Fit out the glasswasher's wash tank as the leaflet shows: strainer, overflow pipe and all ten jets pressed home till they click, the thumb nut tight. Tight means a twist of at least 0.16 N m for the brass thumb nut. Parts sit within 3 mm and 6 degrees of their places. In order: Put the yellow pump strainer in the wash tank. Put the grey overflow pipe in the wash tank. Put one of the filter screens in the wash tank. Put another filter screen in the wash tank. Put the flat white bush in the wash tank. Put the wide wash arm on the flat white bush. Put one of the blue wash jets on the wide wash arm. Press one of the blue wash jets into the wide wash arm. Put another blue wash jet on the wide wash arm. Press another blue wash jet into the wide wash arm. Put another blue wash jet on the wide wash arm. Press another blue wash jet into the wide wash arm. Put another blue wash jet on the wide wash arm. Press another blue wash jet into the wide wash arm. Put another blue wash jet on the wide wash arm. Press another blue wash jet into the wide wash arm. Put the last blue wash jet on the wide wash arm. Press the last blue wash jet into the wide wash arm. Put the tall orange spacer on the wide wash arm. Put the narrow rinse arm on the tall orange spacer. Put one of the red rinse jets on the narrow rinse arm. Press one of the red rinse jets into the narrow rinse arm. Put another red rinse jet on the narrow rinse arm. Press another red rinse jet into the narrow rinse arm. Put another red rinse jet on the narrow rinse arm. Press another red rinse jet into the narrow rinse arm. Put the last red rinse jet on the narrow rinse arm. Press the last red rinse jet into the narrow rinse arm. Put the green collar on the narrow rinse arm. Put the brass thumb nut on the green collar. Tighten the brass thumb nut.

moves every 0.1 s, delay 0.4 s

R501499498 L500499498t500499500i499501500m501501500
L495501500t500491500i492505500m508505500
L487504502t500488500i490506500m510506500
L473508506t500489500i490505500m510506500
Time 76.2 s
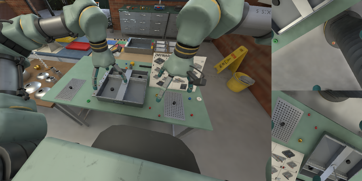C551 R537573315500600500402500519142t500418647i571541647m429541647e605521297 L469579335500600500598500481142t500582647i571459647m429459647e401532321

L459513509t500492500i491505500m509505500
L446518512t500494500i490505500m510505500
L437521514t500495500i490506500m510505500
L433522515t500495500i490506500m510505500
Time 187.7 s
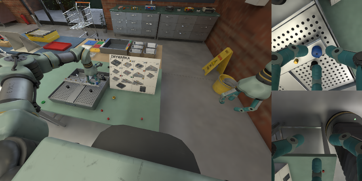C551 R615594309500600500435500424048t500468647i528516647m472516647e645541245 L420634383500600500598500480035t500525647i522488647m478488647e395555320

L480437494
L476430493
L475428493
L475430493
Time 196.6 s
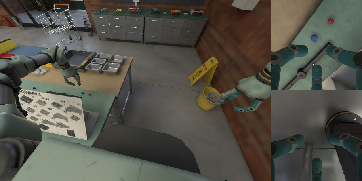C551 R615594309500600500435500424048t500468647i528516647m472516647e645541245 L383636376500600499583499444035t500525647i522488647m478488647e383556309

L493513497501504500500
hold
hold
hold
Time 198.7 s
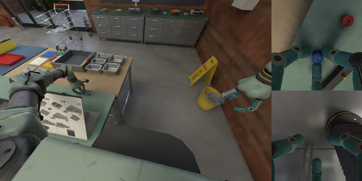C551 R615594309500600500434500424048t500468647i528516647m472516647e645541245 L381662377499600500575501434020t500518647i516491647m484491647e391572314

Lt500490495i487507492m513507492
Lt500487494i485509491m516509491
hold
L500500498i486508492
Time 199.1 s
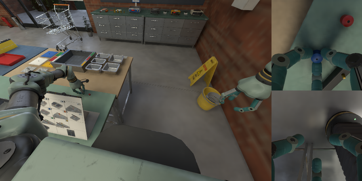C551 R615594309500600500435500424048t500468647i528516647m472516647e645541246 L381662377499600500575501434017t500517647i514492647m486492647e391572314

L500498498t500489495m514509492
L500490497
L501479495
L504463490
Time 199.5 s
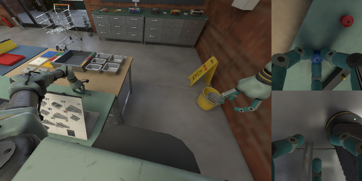C551 R615594309500600500435500424048t500468647i528516647m472516647e645541245 L381663377500600500575500434014t500515646i513493646m487492646e391572314

L508450484
L512440477
L515433473
L517430470
L517429469
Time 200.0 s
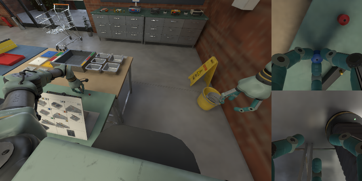C551 R615594309500600500435500424048t500468647i528516647m472516647e645541245 L381657375499600500575500434014t500515646i513493646m487492646e385566310

L517429469m514510491
L517429469
L517428469
L517428469
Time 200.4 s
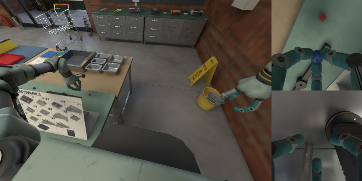C551 R615594309500600500434500424048t500468647i528516647m472516647e645541245 L386635367499600501575501434014t500515646i513493646m487492646e375554300

L517430470
L516434472
L514442475
L512450479
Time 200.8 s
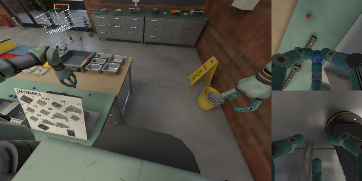C551 R615594309500600500435500424048t500468647i528516647m472516647e645541245 L391616359499600501575501434014t500516646i513493646m487493646e370548291

L509462484
L507472488e501488499
L504483492e501491500
Lt500488494m513510492
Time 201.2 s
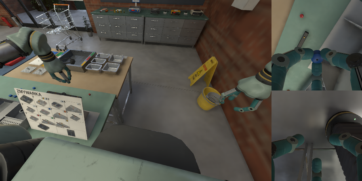C551 R615594309500600500435500424048t500468647i528516647m472516647e645541246 L396595351499600501575501434014t500516646i513493646m487493646e368545286

hold
hold
hold
hold
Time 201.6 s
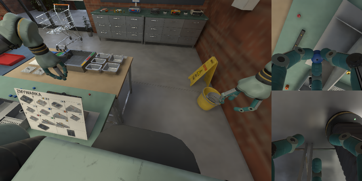C551 R615594309500600500435500424048t500468647i528516647m472516647e645541246 L397589348499600501575501434014t500516646i513493646m487493646e367542285

B495500497
B486500492
B475500486
B465500481
B455500475
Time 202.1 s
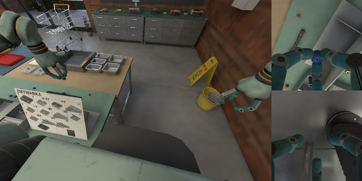C551 R615594309500600500435500424048t500468647i528516647m472516647e645541245 L398589348500600500575500434014t500516646i513493646m487493646e368542285

B446500470
B439500466
B433501463
B429501460
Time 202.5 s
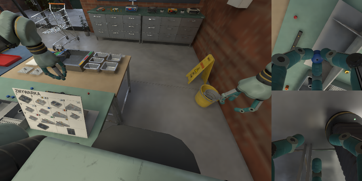C551 R614594308500600500435500424048t500468647i528516647m472516647e645541239 L397589346500600500575500434014t500516646i513493646m487493646e367542281

B426501459
B425501458
B426502459
B428501459
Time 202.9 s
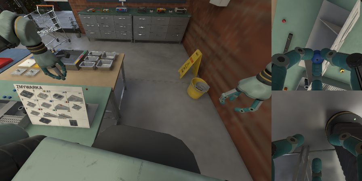C551 R615594309500600500434500424048t500468647i528516647m472516647e644541239 L397588347499600500575500434014t500516646i513493646m487493646e367542283

B431501462
B436501464
B443501469
B452500473
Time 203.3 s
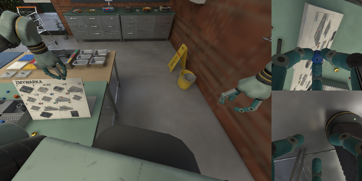C551 R615594309500600500434500424048t500468647i528516647m472516647e645541246 L397588348499600500575501434014t500516646i513493646m487493646e367542286

B461500478
B471500483
B481500489
Li487509493 B491500495
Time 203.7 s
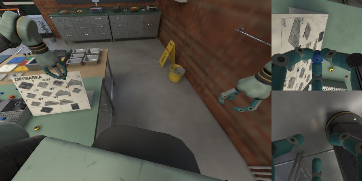C551 R615594310500600500435500424048t500468647i528516647m472516647e645541244 L398588349499600500575501434014t500516646i513493646m487493646e368542286

B494503496
B491509493
B483517486
B475525480
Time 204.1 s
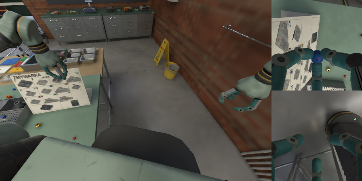C551 R615594310500600500435500424048t500468647i528516647m472516647e645541248 L398588349499600500575501434014t500516646i513493646m487493646e368542287

B467532475
B461539470
B457544466
B454548462
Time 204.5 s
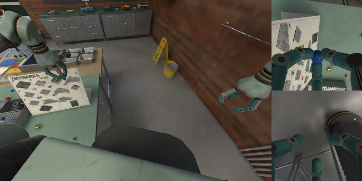C551 R614595308499600499434499424048t500468647i528516647m472516647e642541240 L397589347499600499575500434014t500516646i513493646m487493646e364542282

B451551460
B449553458
B448554458
B448554458
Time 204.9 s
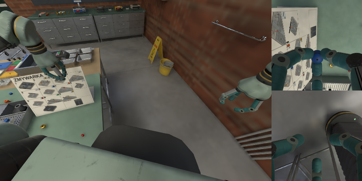C551 R614594309500600501435500424048t500468647i528516647m472516647e642541242 L397588348500600500575501434014t500516646i513493646m487493646e365542285

B449552459
B452549461
B456545465
B461540468
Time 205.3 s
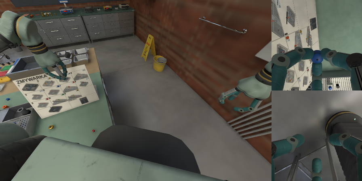C551 R615594309500600500435500424048t500468647i528516647m472516647e642541241 L397589348499600500575500434014t500516646i513493646m487493646e365542285

B466534473
B473528478
B479520484
B487513489
